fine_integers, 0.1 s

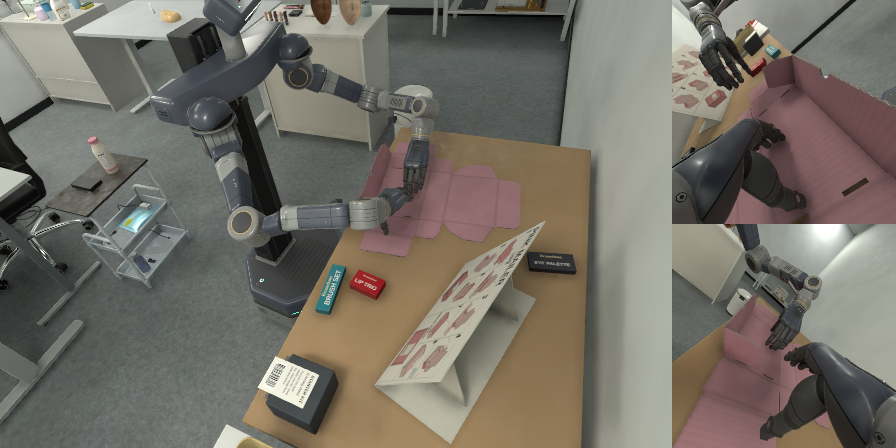R 566 -118 866, 6 30 -95, -3 95 30, 96, tips 15 -10 124, 21 104 125, 4 104 126, -13 104 122, -27 100 105. L 533 119 796, 1 -1 -100, -12 99 -1, 87, tips 15 3 124, 21 -96 126, 4 -102 125, -12 -98 122, -27 -97 106. Base. Camera 906 -851 1694, -41 55 -72, 87 48 -13
56625,-11827,86640,-285,30379,4636,9600,1471,-960,12367,2120,10435,12465,381,10374,12573,-1252,10419,12207,-2716,9977,10467,53297,11868,79618,-1958,31285,-112,8678,1482,261,12444,2058,-9601,12615,387,-10233,12455,-1244,-9825,12160,-2748,-9714,10604,0,0,0

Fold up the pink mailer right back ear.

59220,-14492,85210,531,30448,2280,9600,1479,-1150,12334,2110,10546,12439,388,10549,12543,-1250,10689,12121,-2856,10424,10253,53234,12146,78107,-1948,31359,-9,7152,1482,-139,12544,2058,-9501,12615,370,-9754,12536,-1240,-9846,12157,-2793,-9822,10551,-2,-1,0
